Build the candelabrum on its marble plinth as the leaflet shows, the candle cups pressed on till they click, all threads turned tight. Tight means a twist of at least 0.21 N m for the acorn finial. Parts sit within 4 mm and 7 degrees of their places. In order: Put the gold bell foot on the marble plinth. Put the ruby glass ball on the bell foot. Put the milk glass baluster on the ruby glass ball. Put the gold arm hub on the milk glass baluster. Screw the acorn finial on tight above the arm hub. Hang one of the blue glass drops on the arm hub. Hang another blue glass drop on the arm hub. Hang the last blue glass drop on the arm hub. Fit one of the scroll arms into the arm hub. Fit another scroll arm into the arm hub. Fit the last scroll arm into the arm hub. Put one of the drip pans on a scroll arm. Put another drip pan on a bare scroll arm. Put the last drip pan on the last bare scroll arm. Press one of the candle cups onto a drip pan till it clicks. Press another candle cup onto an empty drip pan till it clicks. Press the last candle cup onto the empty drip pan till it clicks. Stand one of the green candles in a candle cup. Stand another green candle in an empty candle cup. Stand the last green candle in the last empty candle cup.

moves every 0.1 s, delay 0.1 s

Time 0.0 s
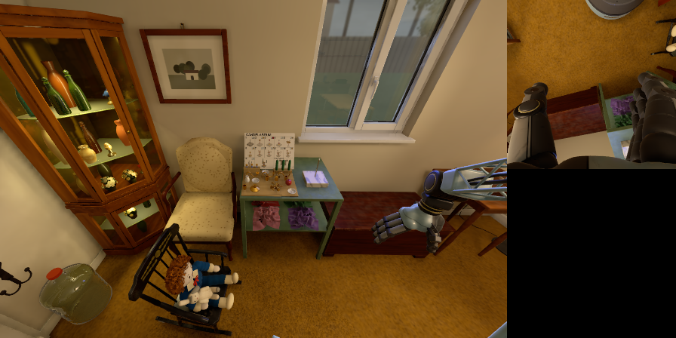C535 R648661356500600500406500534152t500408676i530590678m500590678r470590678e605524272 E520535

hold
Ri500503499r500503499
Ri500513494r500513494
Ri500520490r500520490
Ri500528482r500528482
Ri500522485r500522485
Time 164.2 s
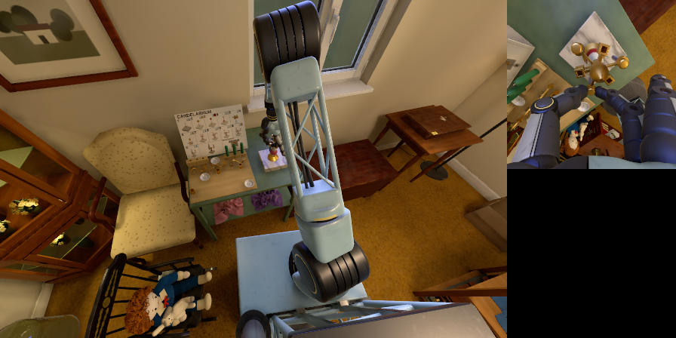C555 R526693431502600497585497447009t500482675i530607671m500514677r470599675e517542352 E493554

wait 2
Rt500508497m500488495
Rt500501500m500499500
Rt500499500m500501500
Rt500499500
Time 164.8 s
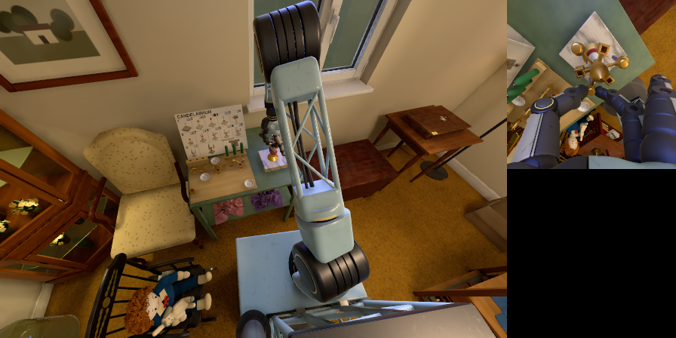C555 R526693431501600497585497447010t500482675i530607671m500515677r470599675e517542352 E493554

Rt500499500
Rt500499500m500500499
Rt500497500m500502500
Rt500496500
Rm500502500
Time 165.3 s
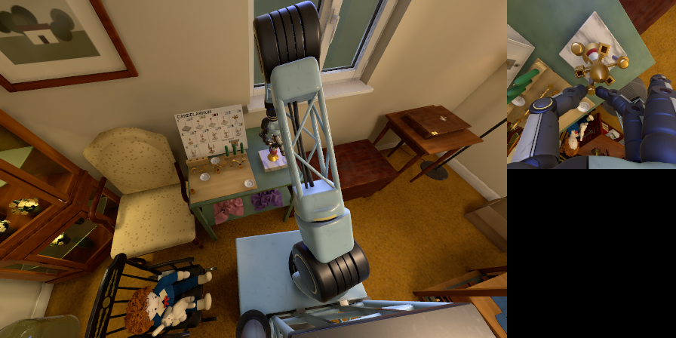C555 R526693431501600497585497447014t500479675i530607671m500517677r470599675e517542352 E493554

hold
Rt500501500i500503498m500502500r500505497
Rt500501500i500508494r500515491
Ri500511492m500502501r500516490
Rt500499501i500508494r500515490
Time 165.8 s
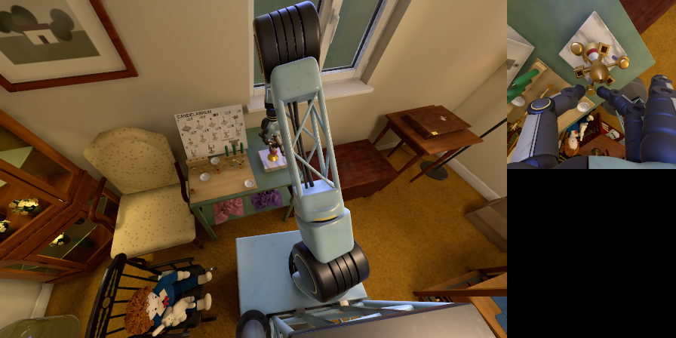C555 R526694431501600497585497447019t500477675i530610669m500520677r470604672e517542352 E493554

Rr500512491
R500498500t500498500i500505496m500502500r500509492
R500488500t500499500i500505496r500506494
R498475499500499500500i500505496r500504496
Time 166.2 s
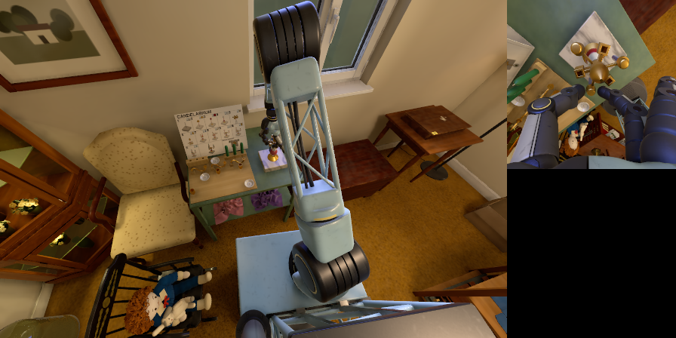C555 R526693431502600497585497447022t500476676i530617664m500521678r470621660e517542352 E493554

R487466498500493500500i500505495r500503497
R475466496500485500500i500504496r500503497
R464477495500475500500i500504496
R461488494500468499500i500503497r500503497
